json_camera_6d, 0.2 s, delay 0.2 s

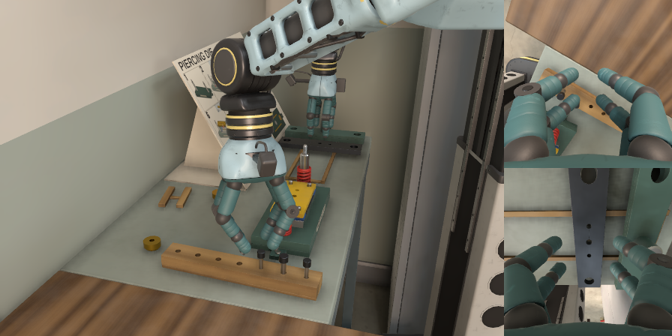R 171 -103 1199, 1 92 40, 29 -38 88, 57, tips 18 -37 131, 19 36 131, -19 37 131, -19 -37 131. L 5 91 634, 5 98 21, -97 9 -20, 21, tips 19 19 131, 19 -18 131, -19 -18 131, -19 18 131. Base. Camera 1273, -1 -92 -40
{"right": {"position": [0.171, -0.103, 1.199], "rotation": [-0.956, -0.110, 0.272, 0.293, -0.383, 0.876], "gripper": 0.057, "thumb": [0.018, -0.037, 0.131], "index": [0.019, 0.036, 0.131], "middle": [-0.019, 0.037, 0.131], "ring": [-0.019, -0.037, 0.131]}, "left": {"position": [0.005, 0.091, 0.634], "rotation": [0.217, 0.190, -0.958, -0.975, 0.094, -0.202], "gripper": 0.021, "thumb": [0.019, 0.019, 0.131], "index": [0.019, -0.018, 0.131], "middle": [-0.019, -0.018, 0.131], "ring": [-0.019, 0.018, 0.131]}, "base": [0.000, 0.000, 0.000]}

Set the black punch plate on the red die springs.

{"right": {"position": [0.172, -0.072, 1.214], "rotation": [-0.956, -0.110, 0.273, 0.294, -0.383, 0.876], "gripper": 0.058, "thumb": [0.018, -0.037, 0.131], "index": [0.019, 0.037, 0.131], "middle": [-0.019, 0.037, 0.131], "ring": [-0.019, -0.037, 0.131]}, "left": {"position": [0.005, 0.090, 0.634], "rotation": [0.217, 0.190, -0.958, -0.975, 0.093, -0.202], "gripper": 0.021, "thumb": [0.019, 0.018, 0.131], "index": [0.019, -0.019, 0.131], "middle": [-0.019, -0.019, 0.131], "ring": [-0.019, 0.019, 0.131]}, "base": [0.000, 0.000, 0.000]}
